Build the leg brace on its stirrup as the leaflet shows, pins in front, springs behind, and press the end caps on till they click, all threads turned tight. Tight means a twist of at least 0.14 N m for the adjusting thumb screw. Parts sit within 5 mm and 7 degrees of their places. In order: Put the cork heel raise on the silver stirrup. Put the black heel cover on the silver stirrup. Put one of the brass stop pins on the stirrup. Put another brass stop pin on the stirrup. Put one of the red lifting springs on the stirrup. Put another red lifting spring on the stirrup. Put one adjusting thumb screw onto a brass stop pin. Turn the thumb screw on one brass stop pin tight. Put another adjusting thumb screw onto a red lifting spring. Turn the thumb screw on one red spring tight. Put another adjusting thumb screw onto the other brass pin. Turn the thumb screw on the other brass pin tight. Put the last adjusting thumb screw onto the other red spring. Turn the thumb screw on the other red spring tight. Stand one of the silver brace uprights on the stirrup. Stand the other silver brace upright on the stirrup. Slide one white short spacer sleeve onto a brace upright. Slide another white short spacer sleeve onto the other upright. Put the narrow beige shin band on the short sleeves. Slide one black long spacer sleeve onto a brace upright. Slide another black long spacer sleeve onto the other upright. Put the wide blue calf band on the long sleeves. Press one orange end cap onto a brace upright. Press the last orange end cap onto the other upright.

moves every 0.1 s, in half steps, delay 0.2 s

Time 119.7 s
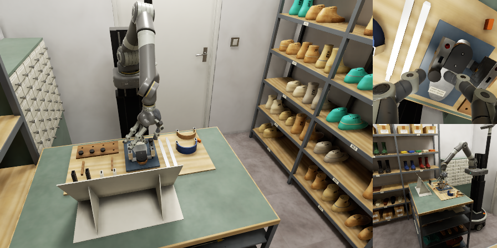C533 R461684494500600500433500426031t500472676i530624657m500526678r470624657e447548566

R501498501500400500500
R501500501501400499500
R500500500501402499500
R499500499500402500500r500500499
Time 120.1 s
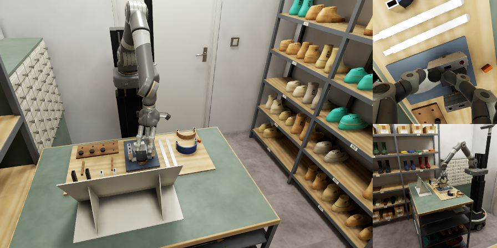C533 R462684494500600500505500400031t500472676i530624657m500526678r470624657e439547563

R501500501500400500500
R501500501500400500500r500501499
R500500500500402500500r500505496
R499500501501402499500r500505496
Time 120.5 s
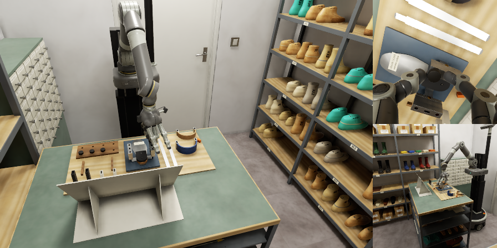C533 R462684494500600500573500432031t500472676i530624657m500526678r470621661e432547560

R499500501500400500500r500503497
R500500500500400500500
R501500501500400500500
R500500500500400500500r500503498
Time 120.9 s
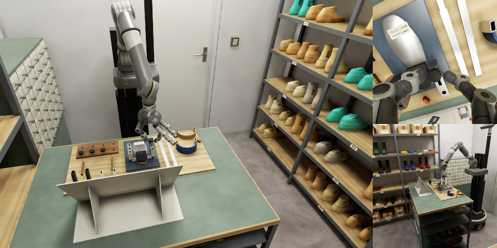C533 R462684494500600500600500503031t500472676i530624657m500526678r470623658e425548557

R499500501500400500500
R500500500500408500500r500502498
R500500500500420500500
R500500500500444500500
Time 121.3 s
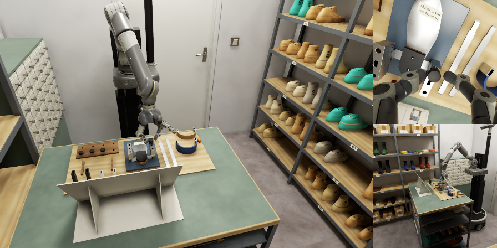C533 R462684495500600500571500571031t500472676i530624657m500526678r470625657e418549555

R499500501500476500500
R500500500
hold
Rt500506500m500495500
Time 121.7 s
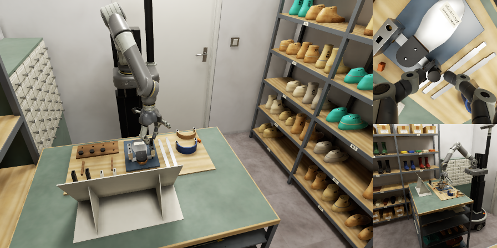C533 R462684495500600500550500587031t500472676i530624657m500526678r470625657e416550554

hold
Rm500495500
Rm500495500
Rm500498500
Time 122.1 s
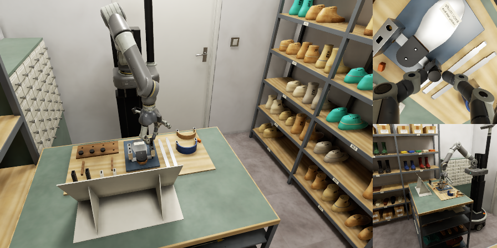C533 R462684494500600500550500586022t500476676i530624657m500522678r470625657e416550554

Rt500504498i500499501m500495498r500498501
Rt500507497i500494505m500491496r500493506
Rt500509497i500493506m500488496r500493506
R500500500500516500500i500492506m500489496r500492506
R500500500500546500500i500492506r500492506
R501500501500572500500i500492506r500492506
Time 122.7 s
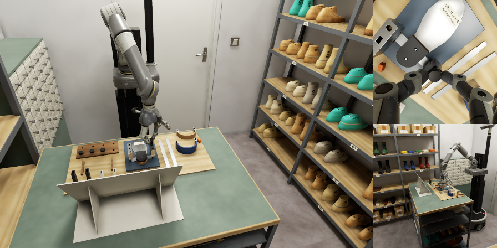C533 R461684494500600500555500584020t500477676i530618662m500520678r470618663e416550554

R501500501500588500500i500492505r500492505
R500500500500598500500i500492505r500492505
R500500500500600500500i500492505r500492505
R500500500500600500500i500492505r500492505
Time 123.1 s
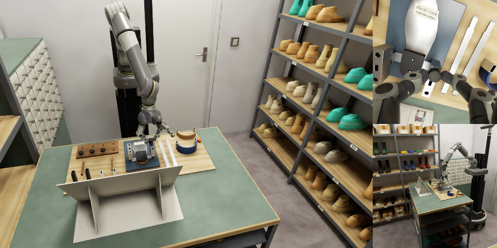C533 R462684494500600500594500534019t500477676i530608669m500520678r470608669e422549556

R500498500500600500500i500492505r500492505
R500498500500600500500i500491504r500493503
R500500500500600500500
R500500500500600500500
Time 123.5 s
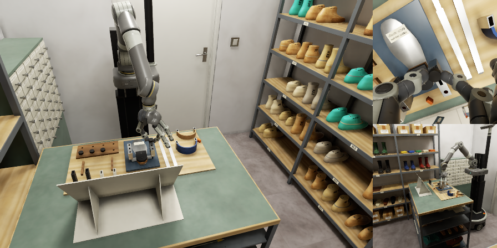C533 R461684494500600500591500458019t500477676i530599674m500520678r470599675e429547559

R500498500500600500500i500498501r500498501
R500498500500600500500
R500500500500600500500
R500500500500600500500
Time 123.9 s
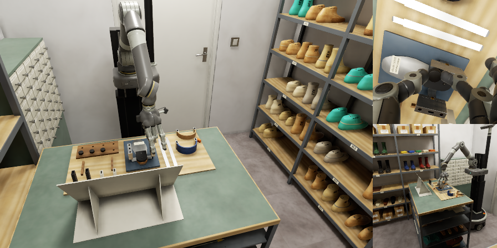C533 R461684494500600500535500406020t500477676i530595676m500520678r470596676e436547562

R500498500500600500500
R500498500500600500500
R500500500500600500500
R500498500499600501500
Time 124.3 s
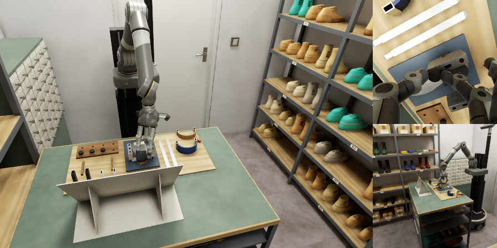C533 R461684494500600500459500409020t500477676i530594676m500520678r470595676e443547564

R500498500499600501500
R500500500500600500500
R497498500500600500500
R499498501500600500500
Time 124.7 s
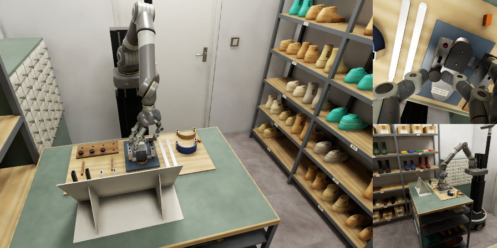C533 R461684494500600500407500464019t500477676i530594676m500520678r470595676e451549567

R499500501500600500500
R499500501500600500500
R499498501501600501500
R499498501500598503500
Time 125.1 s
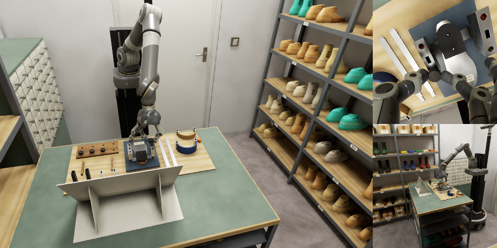C533 R461684494501600500408501540020t500477676i530594676m500520678r470595676e460552570

R499500501499600501500e538518514
R499498501500594500500
R500498500500580500500
R500498500500556500500
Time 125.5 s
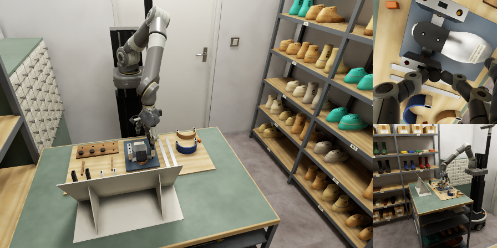C533 R461684494500600500461500592020t500477676i530594676m500520678r470595676e468556574

R499498501500524500500
hold
hold
Rt500504498m500495498
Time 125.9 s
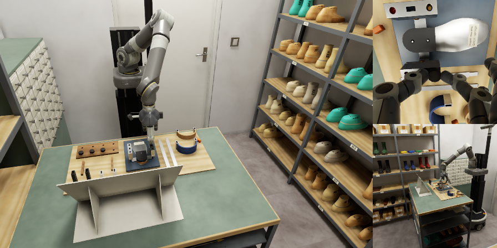C533 R461684494500600500486500599020t500477676i530594676m500520678r470595676e471558575

Rt500501500m500500501
Rt500498500m500502500
Rt500497500m500503500
Rt500496500m500504500
Rm500504500
Rt500497500i500506497r500505497
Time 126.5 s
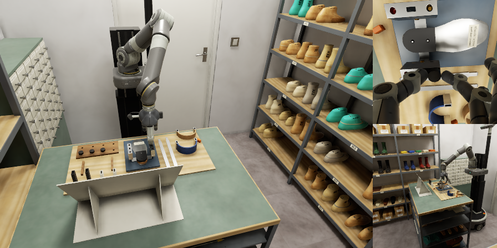C533 R461684495500600500485500599026t500474676i530594676m500523678r470595676e471558575

Ri500516491r500516491
Rt500499500i500517491r500517491
Ri500516490r500516490
R500500500500484500500i500514491r500514490
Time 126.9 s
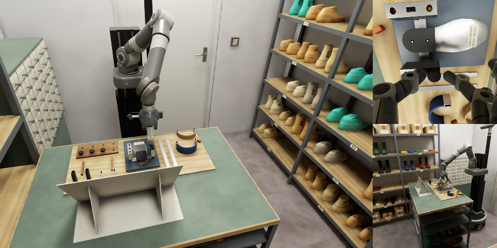C533 R461684495500600500485500599031t500471676i530607670m500526678r470607670e471558575

R500500500500456500500i500512491r500512490
R500500500500428500500i500509493
R499498499500410500500i500504496r500505496
R500500500500402500500i500504496
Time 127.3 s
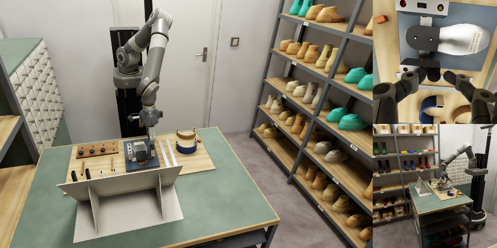C533 R461684495500600500455500589031t500471676i530621660m500526678r470622659e468555573

R500500500500400500500i500505496
R499500499500400500500i500503497
R499498499501402499500i500504496
R500498500501402499500i500501499
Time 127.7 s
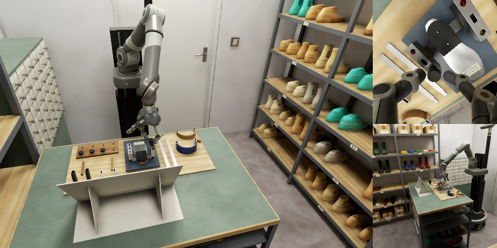C533 R461684494499600500405499532031t500471676i530623658m500526678r470624657e459551570

R500498500500400500500i500501499
R500500500500400500500
R500500500501400499500
R499500499501400499500
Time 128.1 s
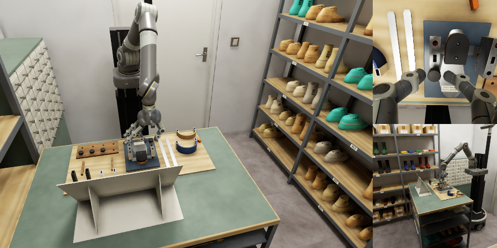C533 R461684494499600500410499457031t500471676i530624657m500526678r470624657e451549567

R500500497500400500500
R501500499500402500500
R501498501501402499500
R500498500501400499500
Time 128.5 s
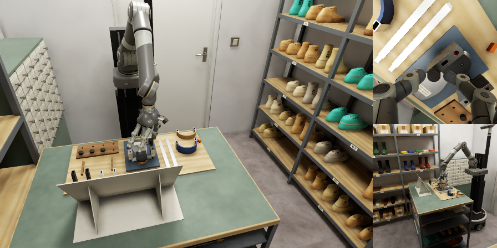C533 R461684494499600500466500406031t500471676i530624657m500526678r470624657e443547564

R500500500500400500500
R501500501500400500500
R501500501501400499500
R499500501501400499500
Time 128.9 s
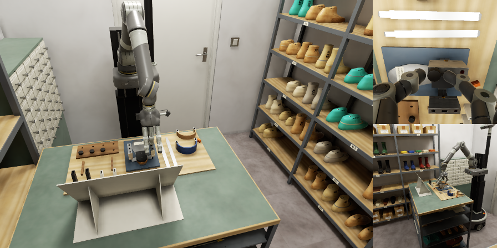C533 R462684494499600500542500409031t500471676i530624657m500526678r470624657e435547561

R499502501500402500500
R501500501500402500500
R500500500500400500500
R499500499500400500500
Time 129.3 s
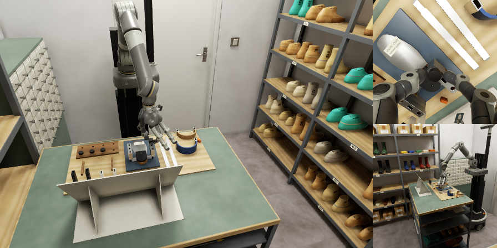C533 R462684494500600500594500465031t500471676i530624657m500526678r470624657e428547559

R500500500500400500500
R501500501500400500500
R500500503500402500500
R499500501500408500500
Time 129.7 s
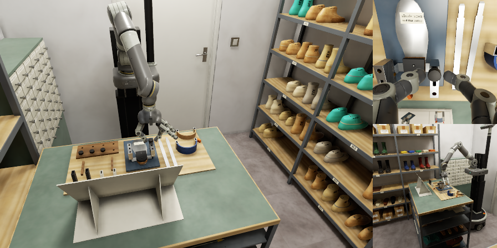C533 R462684494500600500591500541031t500471676i530624657m500526678r470624657e421549556

R499500499500420500500
R500500500500444500500
R500500500500476500500
hold
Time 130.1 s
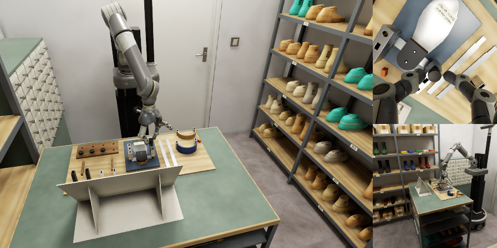C533 R462684494500600500552500585031t500471676i530624657m500526678r470624657e416550554

hold
Rt500506500m500495500
hold
Rt500506500m500495500
Rt500506500m500495500
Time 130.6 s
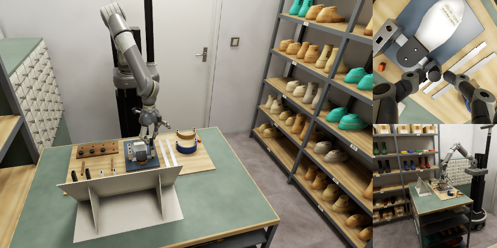C533 R461684494500600500551500586025t500475676i530624657m500523678r470624657e416550554

Rt500503499m500498499
Rt500505498i500497503m500493498r500497502
Rt500507497i500493506m500489496r500493506
Rt500508497i500493506m500488496r500493506
R501500501500516500500t500509497i500492506m500487496r500492506
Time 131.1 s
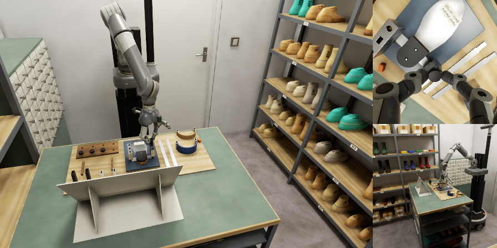C533 R461684494500600500551500586020t500477676i530622659m500520678r470621660e416550554

R501500501500546500500i500492506m500488496r500492506
R500498500500572500500i500492506r500492506
R500498500500592500500i500492505r500492505
R501500499500602500500i500492505r500492505
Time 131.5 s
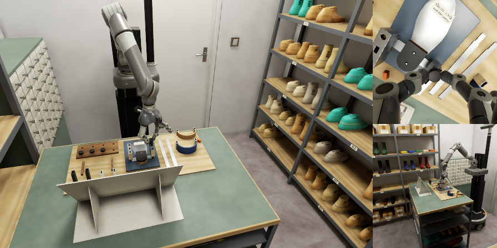C533 R461684494500600500575500566019t500477676i530613667m500520678r470612667e418549555

R501498499500602500500i500492505r500492505
R500498500500602500500i500492505r500492505
R500500500500604500500i500492504r500493504
R500498500500604500500
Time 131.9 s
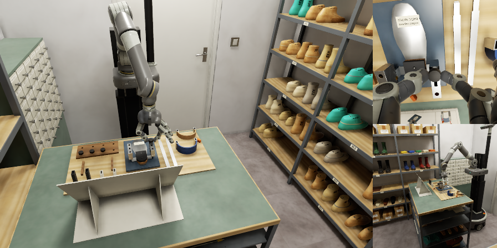C533 R462684494500600500600500493019t500477676i530603672m500520678r470603673e425548557

R500498500500602500500
R500498500500602500500i500496501r500498500
R500498500500602500500
R500498500500602500500r500498501
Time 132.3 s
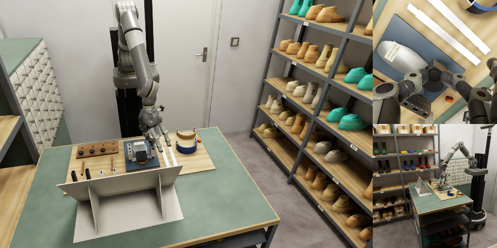C533 R461684494500600500564500423019t500477676i530597675m500520678r470598675e432547560

R499498499499604501500r500498501
R499498499499604501500
R500498500500602500500
R500498500500602500500
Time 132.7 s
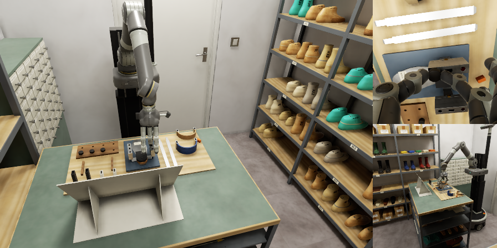C533 R461684494500600500489500401019t500477676i530594676m500520678r470596676e440547563

R499498501500602500500
R499498501500602500500
R499498501500604500500
R499498501499604501500
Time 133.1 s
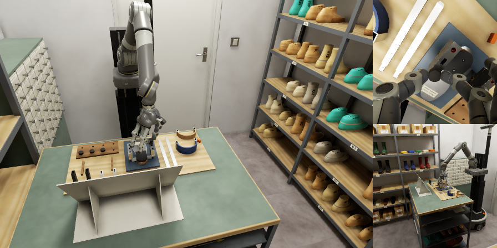C533 R461684494500600500421500438019t500477676i530594676m500520678r470595676e448548566

R499498501499602501500
R499498501500594500500
R499498501500582500500
R499498501500558500500
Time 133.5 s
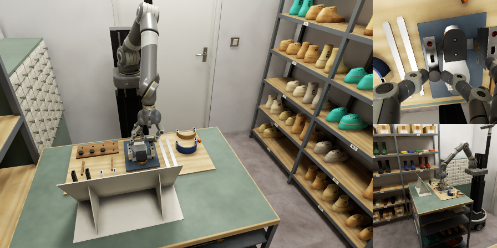C533 R461684494500600500401500511019t500477676i530594676m500520678r470595676e456550569

R499498501500526500500
hold
hold
R500498500500514500500t500511496i500502500m500485494r500501499
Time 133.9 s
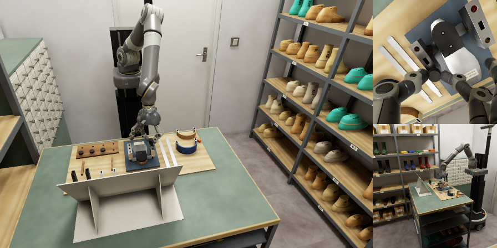C533 R461684494500600500407500537019t500477676i530594676m500520678r470595676e459551570

R500498500500530500500t500517494i500503499m500477490r500502499
R499498501500540500500t500519492i500502500m500473487r500501499
R499498501500546500500t500519492i500499500
R499498501500550500500t500519492r500499501
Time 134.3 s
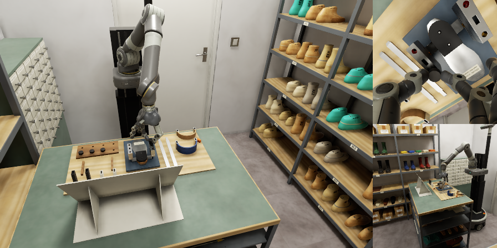C533 R461684494500600500416500555018t500478676i530597675m500519678r470596675e461552571

R499498501500550500500i500498501m500473488
R499498501500550500500r500499501
R499498501500550500500
R499498501500550500500
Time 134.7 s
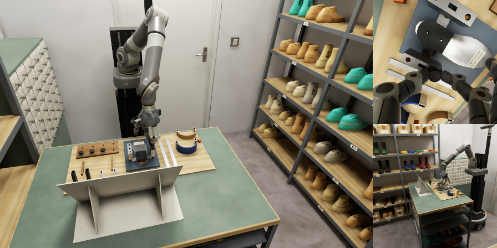C533 R461684494500600500443500582018t500478676i530595676m500519678r470596676e466554573

R499498501500550500500
R499498501500544500500
R501498501501536501500
R501498501500522500500
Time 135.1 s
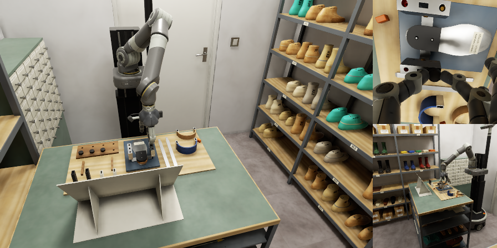C533 R461684494500600500476500597018t500478676i530595676m500519678r470595676e470557574

hold
hold
Rt500514495m500479492
R501498501t500505499m500493498
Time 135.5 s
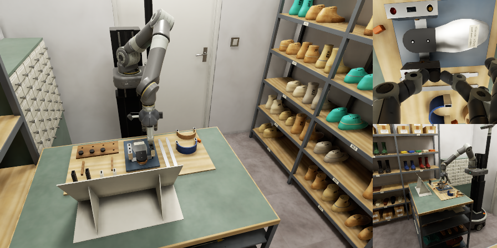C533 R461684494500600500485500599018t500478676i530595676m500519678r470595676e471558575

Rt500499500m500501500
Rt500498500m500502500
Rt500497500m500503500
Rt500496499m500504499
Rt500495499i500514492m500505500r500514492
Ri500519489r500517491
Ri500524485r500517490
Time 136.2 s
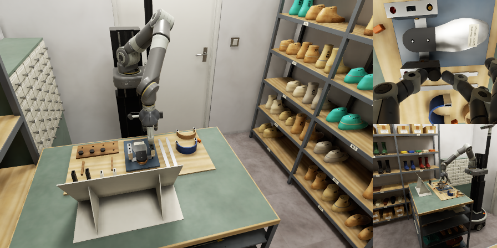C533 R462684495500600500485500599026t500474676i530595676m500523678r470595676e472558575

Rt500499500i500518488r500516489
Ri500511491m500501500r500512491
Ri500505495r500510492
Ri500503497r500506495
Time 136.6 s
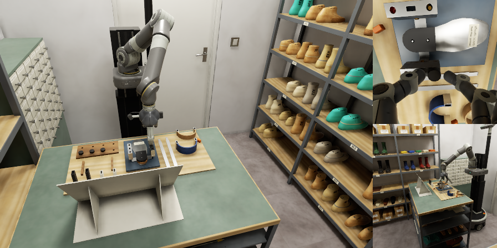C533 R461684495500600500485500599032t500471676i530621660m500526678r470616664e471558575

hold
Ri500505496
R500498500i500505496
R500486500i500504496
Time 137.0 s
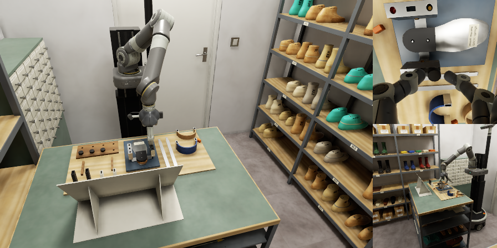C533 R461684495500600500485500599033t500471676i530621661m500527678r470624658e471558575

R497474500i500502498
R489466502500496500500i500502498
R477466502501488501500
R452476501501476501500
